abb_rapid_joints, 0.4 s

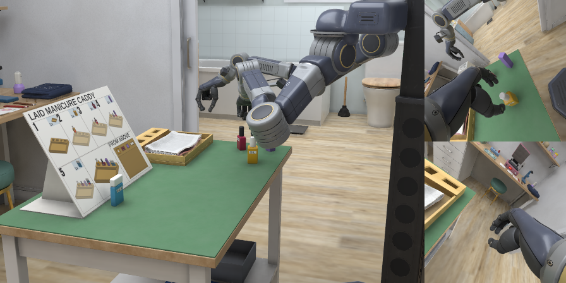R joints 11 61 -36 46 32 -57 2, 736 -137 97, 9 6 -99, 97 22 10, 17, tips 15 31 124, 24 63 125, 6 63 125, -10 40 66, -21 39 60. L joints 71 58 -89 121 73 -69 -16, 375 126 117, 1 -2 -100, -47 88 -3, 54, tips 15 -12 124, 24 -81 126, 6 -82 125, -10 -40 66, -21 -39 60. Torso joints 545. Base. Camera -464 1648 556, 53 -81 -27, -84 -55 -1
T_ROB_R: MoveAbsJ [11.3,60.8,-36.4,46.2,32.3,-56.6,2.4], vmax, fine, tool0;
T_ROB_R: g_MoveTo 16.6;
T_ROB_R: Set_thumb [14.6,30.9,124.0];
T_ROB_R: Set_index [23.8,62.5,125.1];
T_ROB_R: Set_middle [6.0,62.6,125.0];
T_ROB_R: Set_ring [-9.8,40.2,65.7];
T_ROB_R: Set_little [-21.1,39.2,59.6];
T_ROB_L: MoveAbsJ [70.6,58.4,-89.2,121.4,72.8,-69.1,-16.2], vmax, fine, tool0;
T_ROB_L: g_MoveTo 53.9;
T_ROB_L: Set_thumb [15.2,-12.4,124.1];
T_ROB_L: Set_index [23.7,-81.1,125.5];
T_ROB_L: Set_middle [6.1,-81.6,125.1];
T_ROB_L: Set_ring [-9.8,-39.9,66.4];
T_ROB_L: Set_little [-21.0,-39.4,59.7];
Set_torso [545.3];
Set_base [0.0,0.0,0.0];

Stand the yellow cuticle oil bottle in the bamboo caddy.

T_ROB_R: g_MoveTo 17.1;
T_ROB_R: Set_thumb [14.5,30.9,124.0];
T_ROB_R: Set_index [23.8,63.3,124.6];
T_ROB_R: Set_middle [5.9,62.4,124.9];
T_ROB_R: Set_ring [-9.8,40.2,65.8];
T_ROB_R: Set_little [-21.6,39.3,59.1];
T_ROB_L: MoveAbsJ [70.7,57.9,-89.8,121.0,72.4,-68.8,-16.7], vmax, fine, tool0;
T_ROB_L: g_MoveTo 54.0;
T_ROB_L: Set_index [23.6,-81.6,125.5];
T_ROB_L: Set_little [-20.7,-39.4,59.8];
Set_base [0.0,0.1,0.0];
